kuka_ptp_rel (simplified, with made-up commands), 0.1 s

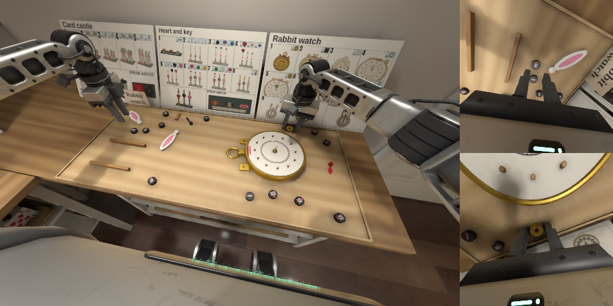R joints 74 16 -78 50 -107 87 -133, 583 -141 23, 0 0 -100, 23 97 0, 35. L joints 78 67 -79 78 -95 89 108, 468 457 90, 0 0 -100, 99 14 0, 26. Torso joints 355. Base. Head 10 53. Camera 113 13 440, 59 10 -80, 17 -98 0

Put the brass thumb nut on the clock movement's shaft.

R: PTP_REL {A1 0.00, A2 -0.07, A3 0.01, A4 -0.09, A5 0.02, A6 -0.02, A7 -0.05}
R: GRIP(0.3)
